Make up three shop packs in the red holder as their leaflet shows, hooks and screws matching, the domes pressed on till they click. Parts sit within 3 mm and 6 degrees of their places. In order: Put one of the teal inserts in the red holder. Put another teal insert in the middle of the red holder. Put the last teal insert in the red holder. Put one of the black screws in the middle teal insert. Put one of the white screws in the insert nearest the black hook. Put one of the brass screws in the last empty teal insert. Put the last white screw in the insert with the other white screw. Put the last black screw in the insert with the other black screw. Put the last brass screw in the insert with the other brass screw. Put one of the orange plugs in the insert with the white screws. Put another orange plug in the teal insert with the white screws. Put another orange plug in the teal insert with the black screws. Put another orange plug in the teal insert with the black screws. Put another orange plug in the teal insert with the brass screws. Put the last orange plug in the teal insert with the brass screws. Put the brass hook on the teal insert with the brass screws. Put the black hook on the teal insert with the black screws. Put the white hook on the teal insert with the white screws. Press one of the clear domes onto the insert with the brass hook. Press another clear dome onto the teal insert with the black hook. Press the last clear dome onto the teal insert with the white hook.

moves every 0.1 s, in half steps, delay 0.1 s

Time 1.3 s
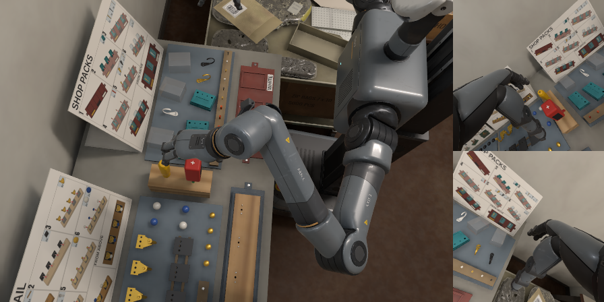C569 R507709450500600499401500517096t517487622i529606624m506607625r482607621e587696508 L493695321500600500598500482096t517513622i529394623m506393625r482393621e575694266

hold
R500496500 L500496500
R500490500e500490500 L500490500e500490500
R500480500e500480500 L500480500e500480500
R500472500e500470500 L500470500e502472498
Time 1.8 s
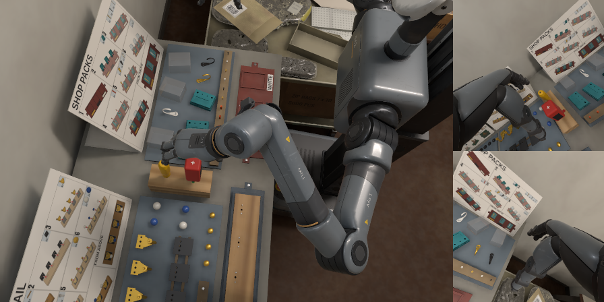C569 R507707450500600499401500517096t517487622i529606624m506607625r482607621e586694508 L493692321500600500598500482096t517513622i529394623m506393625r482393621e575692266

R502464500e500464500 L502462500e500464500
R502456500e498462498 L502456500e498460500
R500452500e498458498 L500454500e498456500
R500452500e498454500 L500452500e498452500
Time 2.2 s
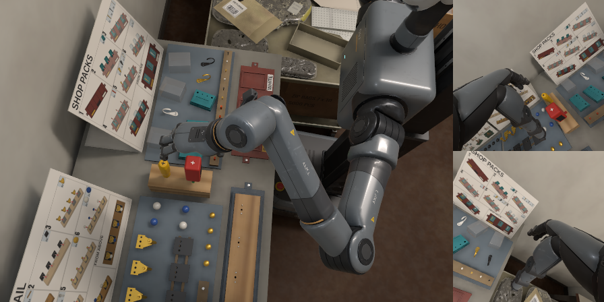C569 R507696450500600499401500517096t517487622i529606624m506607625r482607621e586685508 L493681321500600500598500482096t517513622i529394623m506393625r482393621e575683266

R500460500e500460500 L500460500e500460500
R500462500e500462500 L500464500e500464500
R500462500e500460500 L500462500e500462500
R500466500e502464500 L500464500e500464500
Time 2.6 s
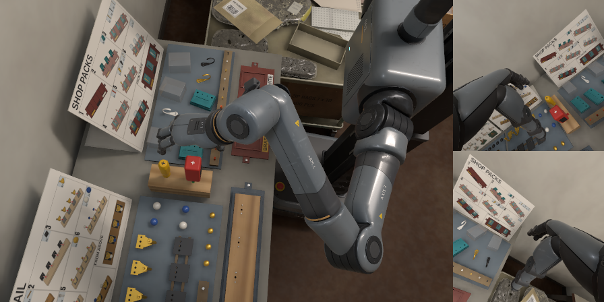C569 R507688450500600499401500517096t517487622i529606624m506607625r482607621e586676508 L493674321500600500598500482096t517513622i529394623m506393625r482393621e575674267

R502460500e500462500 L500460500e500460500
R502456500e500456500 L500456500e500456500
R500462500e500460500 L502462500e500462500
R500462500e500464500 L502462500e500464500
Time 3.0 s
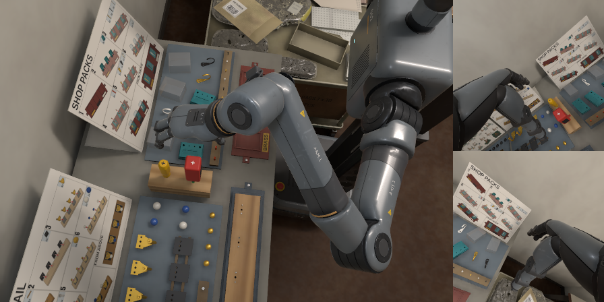C569 R507679450500600499401500517096t517487622i529606624m506607625r482607621e586667508 L493665321500600500598500482096t517513622i529394623m506393625r482393621e575665266

R500458500e500460500 L500458500e500458500
R500458500e500456500 L500456500e500456500
R500460500e500460500 L500462500e500460500
R500456502e500460500 L500458500e500458500
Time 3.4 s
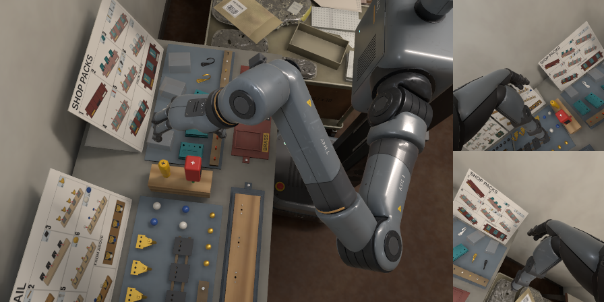C569 R507670450500600499401500517096t517487622i529606624m506607625r482607621e586658508 L493656321500600500598500482096t517513622i529394623m506393625r482393621e575656266

R500458500e502458500 L500458500e500458500
R500458500e502456500 L500458500e500458500
R500456500e500456500 L500456500e500456500
R500454500e500454500 L500454500e500454500
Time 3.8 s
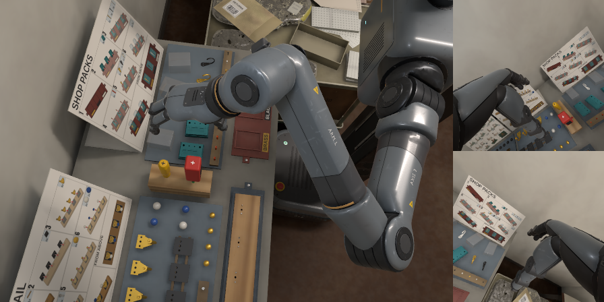C569 R507660450500600499401500517096t517487622i529606624m506607625r482607621e586649508 L493646321500600500598500482096t517513622i529394623m506393625r482393621e575646267

R502454500e500454500 L500454500e500454500
R502460500e500460500 L502460500e500460500
R500466500e502464500 L502466500e502464500
R500472500e504464501 L500472500e502468500
